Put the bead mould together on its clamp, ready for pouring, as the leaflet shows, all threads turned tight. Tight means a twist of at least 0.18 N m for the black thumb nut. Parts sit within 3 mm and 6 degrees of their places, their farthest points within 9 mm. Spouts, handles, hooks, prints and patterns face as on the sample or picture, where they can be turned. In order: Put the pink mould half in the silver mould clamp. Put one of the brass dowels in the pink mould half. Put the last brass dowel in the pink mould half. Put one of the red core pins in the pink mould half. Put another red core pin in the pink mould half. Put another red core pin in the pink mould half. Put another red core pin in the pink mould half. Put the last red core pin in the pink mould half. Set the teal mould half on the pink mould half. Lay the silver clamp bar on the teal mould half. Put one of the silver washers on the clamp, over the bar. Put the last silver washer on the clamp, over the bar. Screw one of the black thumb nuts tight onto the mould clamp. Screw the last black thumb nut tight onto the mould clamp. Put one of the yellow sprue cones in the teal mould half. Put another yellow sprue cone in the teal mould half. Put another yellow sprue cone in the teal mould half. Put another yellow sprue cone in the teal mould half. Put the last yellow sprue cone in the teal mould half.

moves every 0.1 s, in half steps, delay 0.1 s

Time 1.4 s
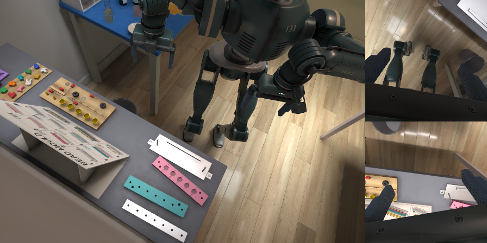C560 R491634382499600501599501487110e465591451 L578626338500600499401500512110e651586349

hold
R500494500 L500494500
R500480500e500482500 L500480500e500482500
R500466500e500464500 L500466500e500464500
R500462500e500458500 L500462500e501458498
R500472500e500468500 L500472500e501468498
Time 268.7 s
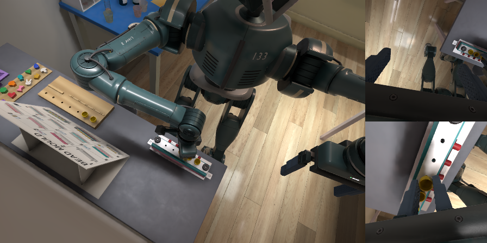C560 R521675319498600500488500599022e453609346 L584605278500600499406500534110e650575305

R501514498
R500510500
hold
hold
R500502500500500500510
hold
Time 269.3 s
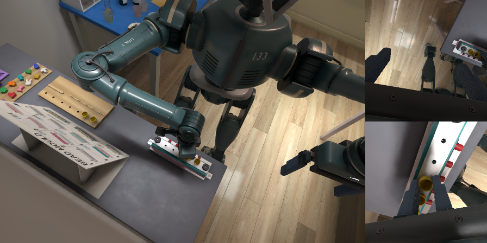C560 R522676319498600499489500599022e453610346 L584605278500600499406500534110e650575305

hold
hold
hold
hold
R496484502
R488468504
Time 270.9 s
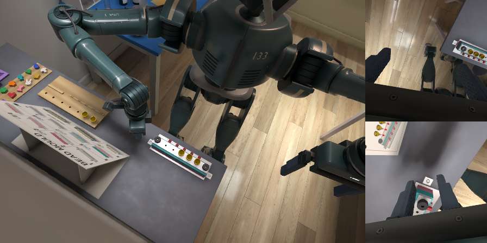C560 R477670336499600500484500599035e428606392 L584605278500600500406500534110e650574305

R398500541502498501500
R399500542502498501500
R399500542500496500500
R399500542500496500500
R398500541
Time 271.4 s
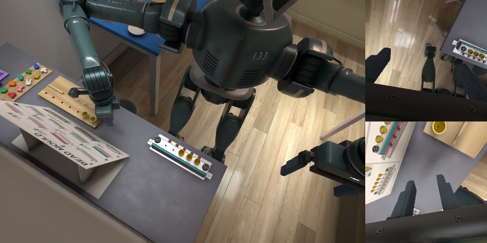C560 R451670347500600500482500598035e429608418 L584605278500600500406500534110e650574305

R400500541502498501500
R406504539
R416508534500496500500
R443518523
R474526512
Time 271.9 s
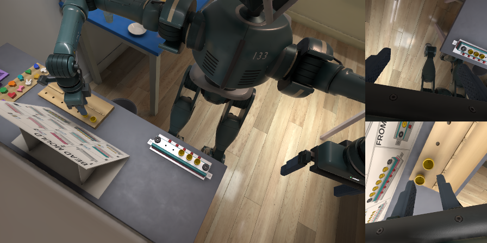C560 R429672356501600500480500598035e432608430 L584605278500600499406500534110e650574305

R493520503
hold
hold
R501500498
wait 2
R500510500
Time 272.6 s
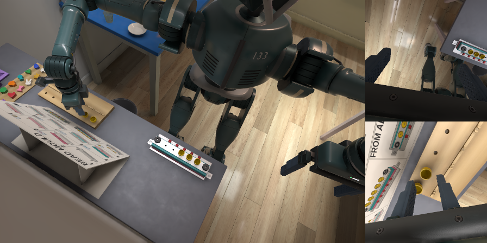C560 R428675356500600500480500598035e432608430 L584605278500600499406500534110e650574305

R500524500
R500538500
R500542500501500503500
R500538500
R501528498500500500500
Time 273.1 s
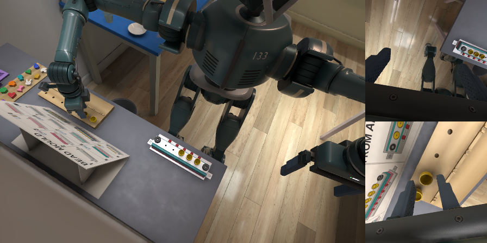C560 R428682356499600501480499598035e431608428 L584605278500600499406500534110e650574305

R500514500
hold
hold
R500500500500500500484
hold
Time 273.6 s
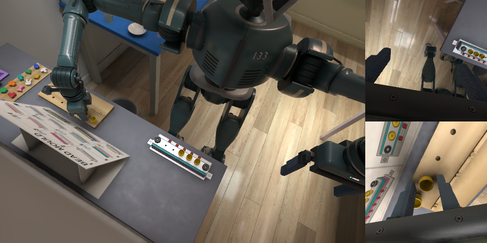C560 R428685356500600501480499598035e431609428 L584605278500600499406500534110e650574305

hold
hold
hold
hold
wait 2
R500486500
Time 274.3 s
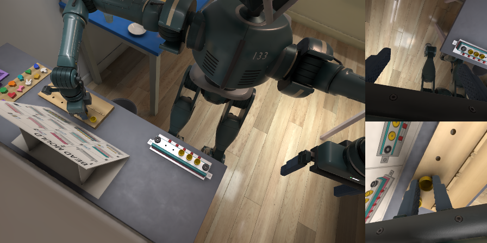C560 R428685356500600501480499598022e431609428 L584605278500600499406500534110e650574305

R500468500
R501444498
R504428498
R519420493
R537426486500502500500
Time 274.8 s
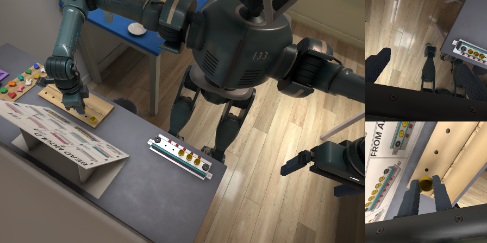C560 R429670355499600500480500598022e432608430 L584605278500600499406500534110e650574305

R567454474500504500500
R587482465501506498500
R597500460501506498500
R600502459500506500500
R600502459500506500500
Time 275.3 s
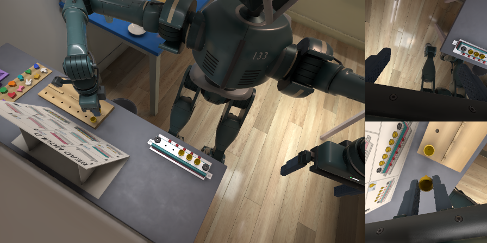C560 R451665347499600500484499599022e429608418 L584605278500600499406500534110e650574305

R599500461500506500500e489496417 Le500500500
R599500461501506498500e495494409
R599500461498506499500e501496403
R600502462498506499500e508500396
R600500462500506500500e515500391
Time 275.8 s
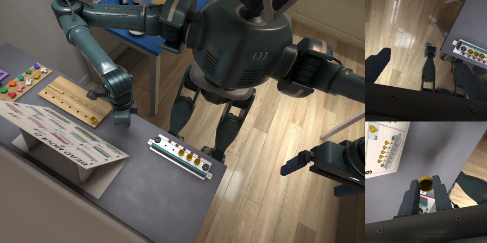C560 R477665337499600500490500599022e428607394 L584604278500600499406500534110e650574305

R600500459501506498500e525500388
R600500459501506498500
R599500461498506499500
R598500463498506499500
R592502464498506499500
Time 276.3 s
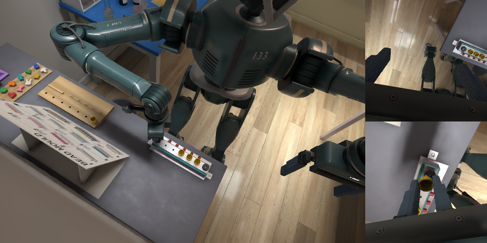C560 R502665327499600500495500600022e438608365 L584605278500600499406500534110e650574305

R583506468
R555516478500502500500
R525524490501502498500
R506520499
R500508500
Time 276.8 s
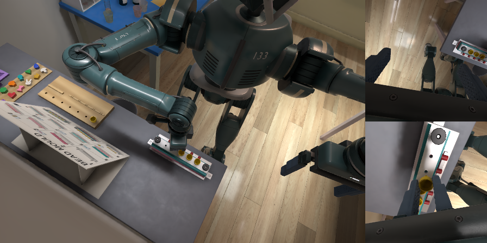C560 R515669323499600500498500600022e446610353 L584605278500600499406500534110e650574305

hold
hold
R498508499
R498514499499500502500
R498518499e501500498
R500516500
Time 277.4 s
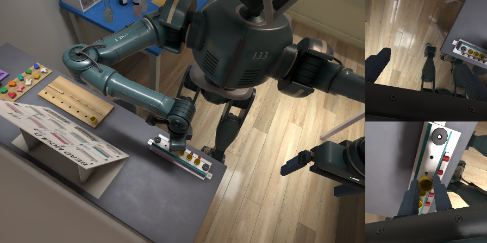C560 R514670322499600500498500600022e446611353 L584605278500600499406500534110e650574305

hold
hold
hold
R502504501
R502508501
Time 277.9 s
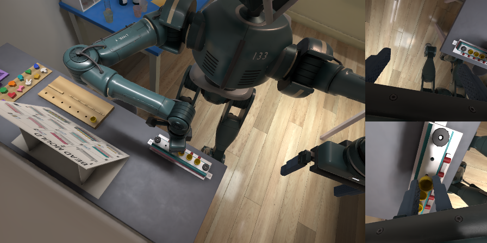C560 R514672322499600500498500600022e447611353 L584605278500600499406500534110e650574305

R502514501
R500516500
R500518500
R500516500
R500510500
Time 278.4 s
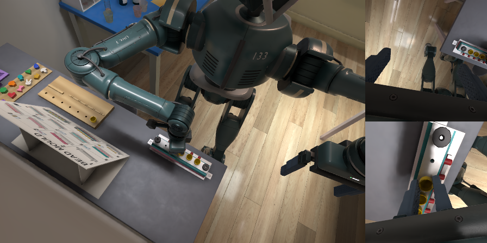C560 R515676323499600500497500600022e447614353 L584605278500600499406500534110e650574305

hold
hold
R500502500500500500510
hold
hold
hold
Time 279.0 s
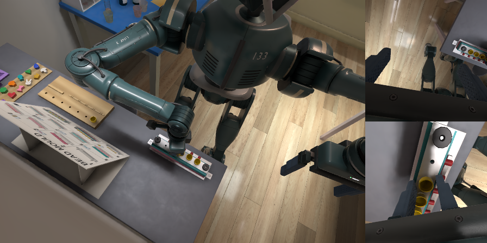C560 R515677323499600500497500600032e447614353 L584605278500600500406500534110e650574305

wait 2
R494482501
R485466505500496500500
R456466517500488500500
R425476528500480500503
R402488537500476500500
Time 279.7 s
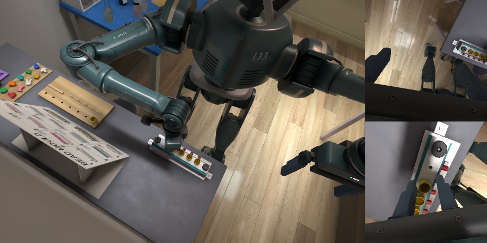C560 R506671326499600500490500599034e440610361 L584605278500600500406500534110e650574305

R394496539500474500500
R393500541500472500500e453490615
R393500541502472501500e463488614
R393500541502472501500
R391502540500472500500
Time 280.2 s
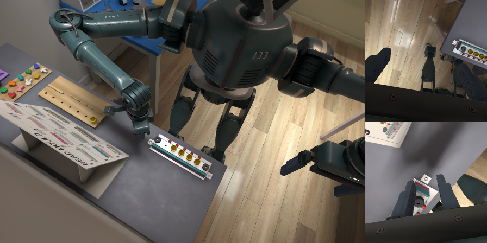C560 R479670336499600500466500594035e428608391 L584605278500600500406500534110e650574305

R391500540500472500500
R393500541500472500500
R393500541502472501500
R394500539502472501500
R400502538500472500500
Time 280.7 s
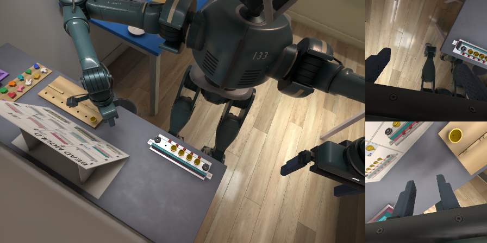C560 R451670346500600501444499583035e428608417 L584605278500600500406500534110e650574305

R409508534499474502500
R437518524499482502500
R469526511
R491520503
hold
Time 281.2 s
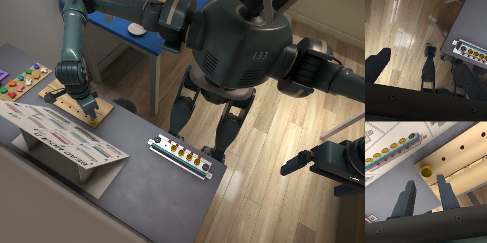C560 R437674351500600500434500575035e430608425 L584605278500600500406500534110e650574305

R500502500
hold
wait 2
R501500498500488500500
R501500498500474500500
R500502500500456500500
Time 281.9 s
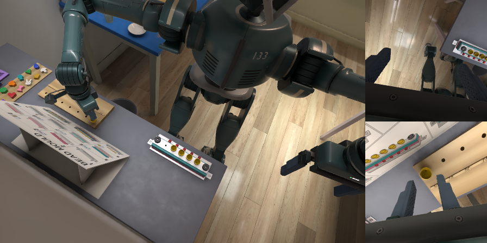C560 R437675351500600500430500571035e430608425 L584605278500600499406500534110e650574305

R500504500502442501500
R500504500502432501500
R500506500500432500500
R500524500500446500500
R500544500500464500500
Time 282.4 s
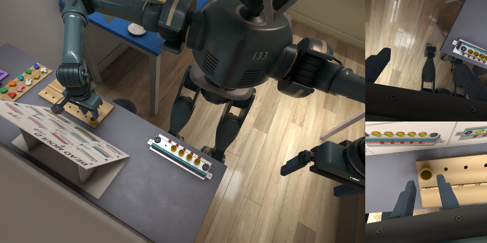C560 R437676351499600501403499525035e430608424 L584605278500600499406500534110e650574305

R500546500
R499538502500496500484
R500520500
R500508500
R500500500
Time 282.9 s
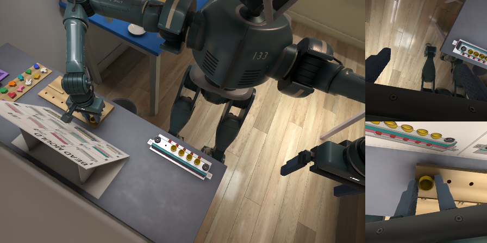C560 R437685351499600501401499514022e429609423 L584605278500600499406500534110e650574305

hold
hold
R500486500
R500466500
R500440500
